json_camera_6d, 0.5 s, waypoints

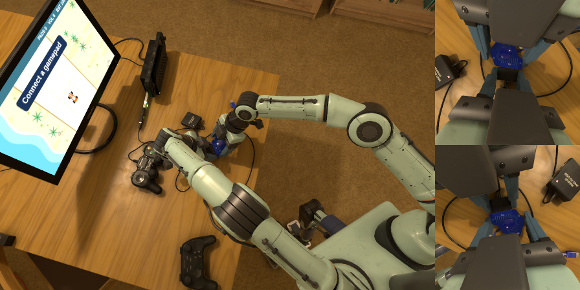R 8 -3 931, -35 47 81, -37 -86 34, 69. L -30 21 925, 47 12 87, 38 86 -33, 43. Camera 893, 2 -36 -93
{"right": {"position": [0.008, -0.003, 0.931], "rotation": [-0.861, 0.188, -0.473, -0.374, -0.865, 0.336], "gripper": 0.069}, "left": {"position": [-0.030, 0.021, 0.925], "rotation": [0.797, -0.488, -0.357, 0.383, 0.864, -0.327], "gripper": 0.043}}

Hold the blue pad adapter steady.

{"right": {"position": [0.006, -0.002, 0.930], "rotation": [-0.854, 0.174, -0.490, -0.368, -0.868, 0.332], "gripper": 0.059}, "left": {"position": [-0.032, 0.022, 0.924], "rotation": [0.787, -0.487, -0.379, 0.375, 0.866, -0.332], "gripper": 0.033}}
